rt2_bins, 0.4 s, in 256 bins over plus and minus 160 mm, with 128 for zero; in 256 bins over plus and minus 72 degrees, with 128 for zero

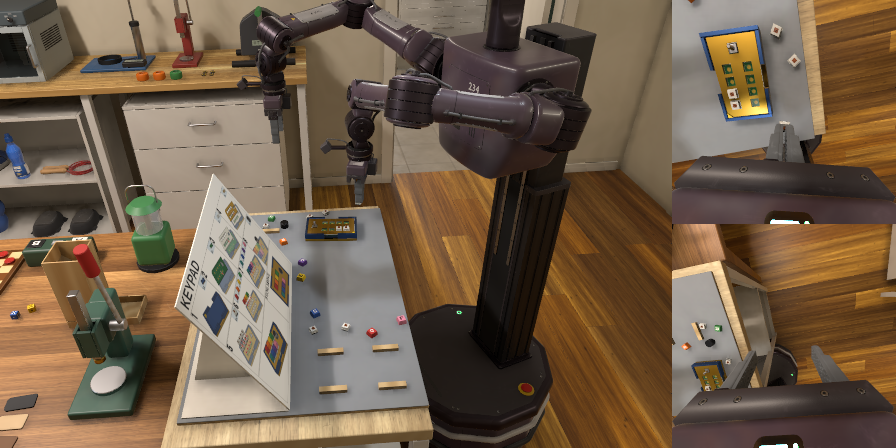R 479 -408 189, 0 0 -100, -40 -92 0, 77. L 339 -144 81, 0 0 -100, -57 -82 0, 3. Base. Camera 828 955 800, -30 -78 -56, -93 37 -3

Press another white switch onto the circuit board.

0 128 128 128 128 128 128 76 190 156 128 128 128 145 255 128 128 128
